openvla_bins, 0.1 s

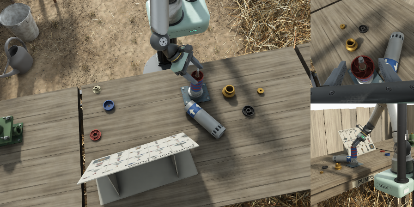R 177 -124 1111, 71 52 47, -35 85 -39, 69. Base. Camera 1124, -8 -45 -89

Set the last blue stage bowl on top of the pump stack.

122 127 129 128 128 128 161 128 128 128
